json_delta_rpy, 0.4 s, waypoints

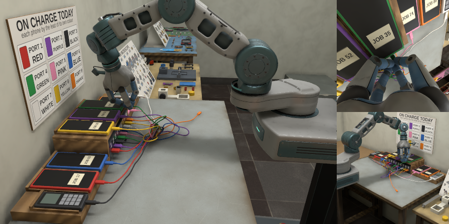R 619 -66 118, -21 -27 -94, -90 -33 30, 0, tips 0 -7 155, 15 0 158, 0 6 158, -10 0 160. Base. Camera 359 862 530, 11 -90 -42, -99 -12 0

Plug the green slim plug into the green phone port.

{"arm": {"position": {"x": 5.2, "y": 2.3, "z": 0.6}, "rotation": {"roll": 0.2, "pitch": -2.2, "yaw": 0.4}, "thumb": {"thumb_x": 0.0, "thumb_y": 20.3, "thumb_z": -14.0}, "index": {"index_x": -37.7, "index_y": 0.0, "index_z": -28.2}, "middle": {"middle_x": 0.0, "middle_y": -37.2, "middle_z": -31.1}, "ring": {"ring_x": 41.8, "ring_y": 0.0, "ring_z": -33.5}}, "base": {"forward": -0.1, "left": 0.0, "turn_left": 0.0}}
